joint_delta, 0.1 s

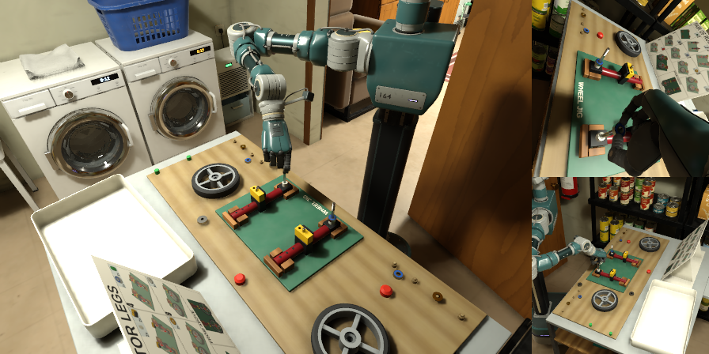R joints 89 91 -96 137 75 -49 16, 387 -217 110, 0 0 -100, 82 58 0, 8, tips 18 31 107, 18 62 108, 7 45 63, -10 43 56, -22 41 51. Torso joints 687. Base. Camera 1060 118 703, -67 -39 -64, -47 88 -5

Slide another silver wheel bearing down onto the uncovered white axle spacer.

R493498495498488508504492t499510495i502486492m500499501r500500500l500500500 B500500500
